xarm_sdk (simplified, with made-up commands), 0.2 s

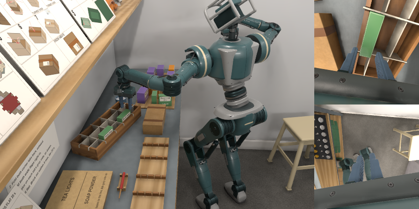R 368 -275 250, 1 -1 -100, -27 -96 1, 15. L 131 614 122, 0 0 -100, 78 63 0, 40. Base. Camera -1227 1102 943, 78 -39 -49, -46 -89 -3
right.set_servo_cartesian([368.4, -274.6, 250.2, 179.5, -0.6, -15.8])
right.set_gripper_position(115)
left.set_servo_cartesian([131.2, 613.6, 122.4, -179.8, 0.2, 129.0])
left.set_gripper_position(307)
base.move(0.0, 0.0, 0.0)

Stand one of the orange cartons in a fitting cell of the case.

right.set_servo_cartesian([368.6, -274.5, 250.4, 179.6, -0.6, -15.8])
left.set_servo_cartesian([167.0, 565.4, 123.7, -179.8, 0.2, 131.7])
left.set_gripper_position(331)
base.move(-0.2, 0.1, 0.0)
